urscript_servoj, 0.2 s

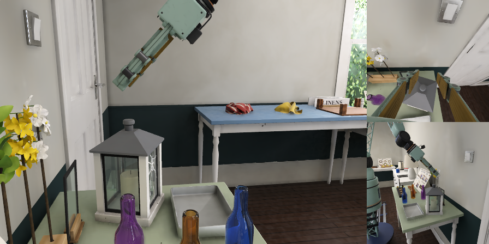R joints 53 23 128 107 27 38, 596 -507 360, 67 -17 -72, -20 -98 4, 64. Torso joints 150. Camera 565 215 399, -15 -97 -21, -99 15 0
servoj([0.9240, 0.4088, 2.2357, 1.8645, 0.4686, 0.6611])
rq_move(162)
set_torso([0.150])

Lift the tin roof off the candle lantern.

servoj([0.8926, 0.3990, 2.1866, 1.5545, 0.3657, 1.0095])
